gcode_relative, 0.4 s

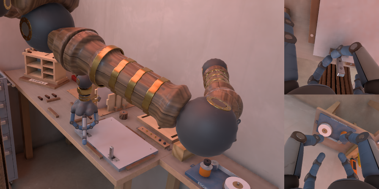R 621 -486 292, 28 -13 -95, 37 93 -1, 65, tips 0 -43 179, 43 0 179, 0 43 179, -43 0 179. L 444 183 34, 0 0 -100, 87 -50 0, 2, tips 0 10 163, 133 0 168, -1 -11 163, -134 0 167. Base. Camera -194 -890 822, 63 66 -41, 75 -66 10

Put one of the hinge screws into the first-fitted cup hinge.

T1 G91 G1 X0.0 Y0.0 Z0.0 A0.0 B0.0 C0.0 S65.8
T2 G91 G1 X0.9 Y1.1 Z-1.5 A0.0 B0.0 C0.0 S0.0
